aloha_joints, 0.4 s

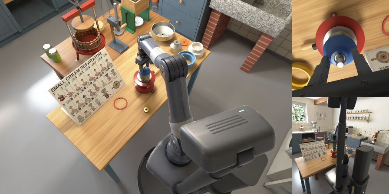R joints 28 41 67 0 72 -28, 527 -247 197, 0 1 -100, 1 100 1, 46. Torso joints 481. Base. Camera 17 348 1155, 33 -39 -86, -76 -65 1
[0.489, 0.713, 1.162, 0.008, 1.265, -0.485, 0.42, 0.481, 0.000, 0.000, 0.000]

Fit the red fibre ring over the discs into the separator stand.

[0.489, 0.696, 1.140, 0.008, 1.306, -0.484, 0.42, 0.481, 0.000, 0.000, 0.000]
